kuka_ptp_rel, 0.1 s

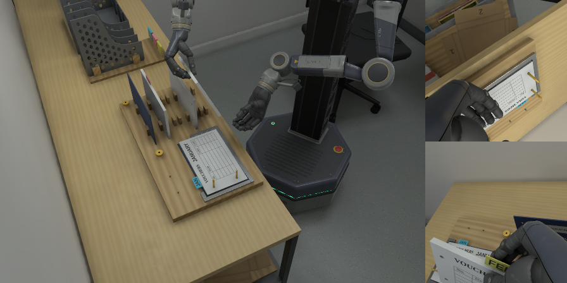R joints 71 70 -86 100 68 -52 81, 552 -225 1024, 18 73 -66, 83 -48 -30, 4, tips 15 35 124, 21 54 126, 4 54 125, -12 52 122, -27 51 109. L joints 15 44 -100 84 -16 -65 -104, 545 -44 898, 95 -30 8, -13 -15 98, 31, tips 15 -24 124, 21 -70 125, 4 -70 125, -12 -71 122, -27 -73 109. Torso joints 626. Base. Camera 1349 390 1843, -54 -37 -75, -53 85 -3

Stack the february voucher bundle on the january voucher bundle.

R: PTP_REL {A1 -2.23, A2 -0.54, A3 1.68, A4 -3.69, A5 3.91, A6 -0.26, A7 -1.79}
R: GRIP(0.0)
L: PTP_REL {A1 1.00, A2 -0.35, A3 -1.76, A4 -0.57, A5 -4.84, A6 2.20, A7 2.81}
L: GRIP(31.0)
